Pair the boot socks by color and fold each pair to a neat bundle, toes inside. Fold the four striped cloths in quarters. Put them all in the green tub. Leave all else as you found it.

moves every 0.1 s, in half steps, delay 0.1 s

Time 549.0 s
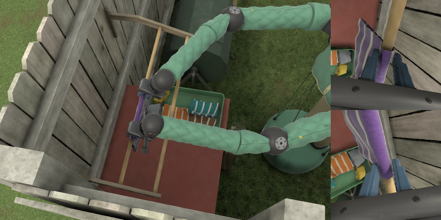C565 R458813417447584512418446518025e571791505 L448813368448584511417446517025e600803357

hold
hold
hold
hold
hold
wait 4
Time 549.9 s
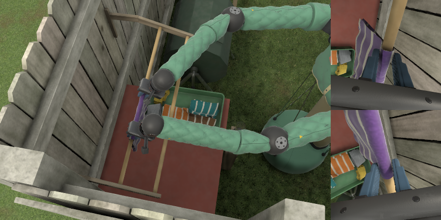C565 R458813417448585512417447518023e571792505 L448813368448584511417446517024e600803357

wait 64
R498496505 L503496505
R496498506 L503498505
R494500507 L502500508
R494502507 L502500508
R494504507 L502502508
R494504507 L501502506
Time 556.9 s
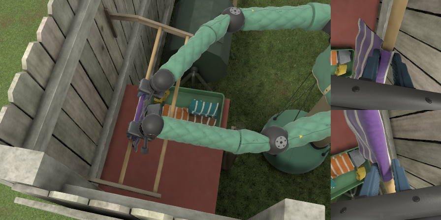C565 R458814417448585511417447518023e571792505 L448814368447584511417446517023e600803358

R494502507 L501502506
R494502507 L502502508
R493504508 L502502508
R493504508 L502502508
hold
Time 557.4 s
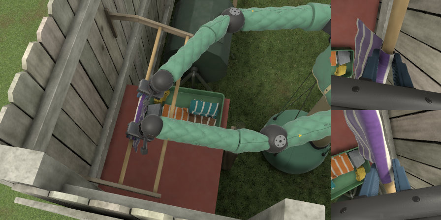C565 R457815417448584511417446518024e570793504 L447815368447584512418446517023e599803359

L506496508
hold
hold
R499496507
hold
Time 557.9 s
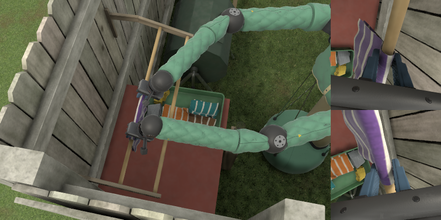C565 R456816417448584511418446518023e570793504 L446816368447584511418446517023e599804359

R499496507501500502500
hold
hold
hold
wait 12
R497498508499500503497 L506496508500502500497
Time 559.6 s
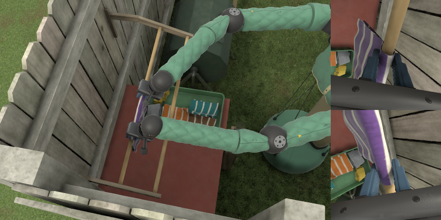C565 R456816417447584512418446518023e570793505 L446816368447584511418446517023e599804359

R496500506
R495500509500500500500
R496500506500500500497 L506496508499500503497
hold
R498502505501500502497 L506498508501500502497
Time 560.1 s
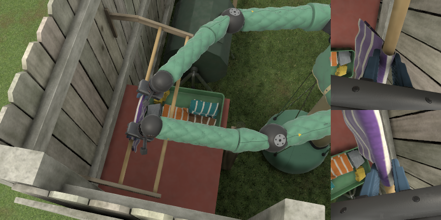C565 R456816417447584512418446518022e570793504 L447816368448584511417446518021e599803360

R501504506 L508498507
R501504506500500500497 L508498507501500502497
hold
hold
R503500505 L510494506
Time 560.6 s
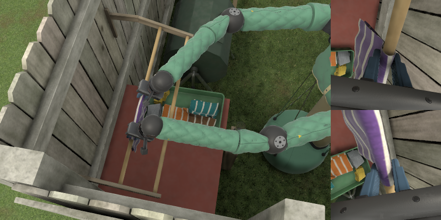C565 R456816417447584512418446517022e570793505 L447816369447584511418446517021e599804359

R504496505 L511492506
R508492503 L513488505
R510490502 L515486504
R511486504498500501497 L516482506
R512484503498500501497 L517482503501502502497
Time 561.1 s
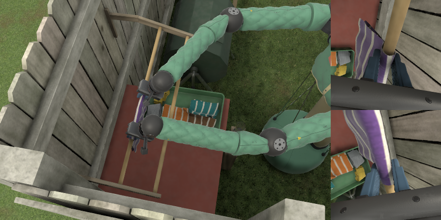C565 R457816417447584512418446518021e570793506 L447816369447584511418446517021e600805356

R512482503500500500497 L517480503
R512482501 L514482502500500500500
R511484499 L514484502
R511484499 L514484502
R511486499498500501497 L512486503
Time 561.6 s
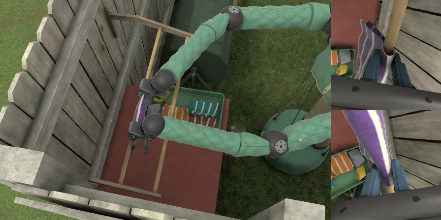C565 R458813417447584512418446518021e570791507 L449813368447584512418446517021e601805354

R511486499 L512486501501500502497e487476548
R509486500 L512488501501500502497e486476546
R509486500500500500497 L511488499500500500497
R509490500500500500497 L510490502500500500497
R507492501500500500497 L508490503500500500497
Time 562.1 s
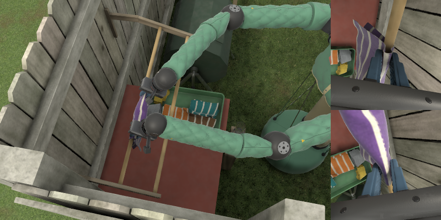C565 R460810417447584511418446518016e571790507 L451810368447584511418446517014e602803352

R507490501500500500497 L508490503500500500497
R507488501500500500497 L510488502500500500497
R510486502500500500497 L512488501
R510486502500500500497 L512488501500500500497
L511490504
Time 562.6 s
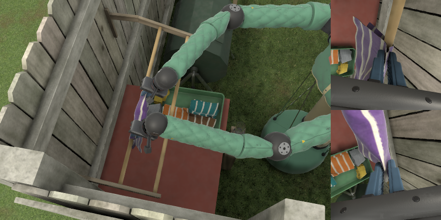C565 R461809417447584512418446518008e571789507 L451809368447584511418446517003e602803351

R505496502500500500497
hold
L504496503501500502497
hold
hold
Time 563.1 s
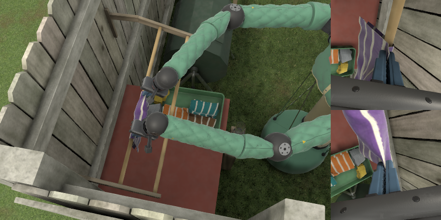C565 R462808416447584512418446518003e571789507 L452808368447584511418446517003e603803350

L506496504500500500506
hold
R506494504 L505496506
R507492506 L505494506
L505494506
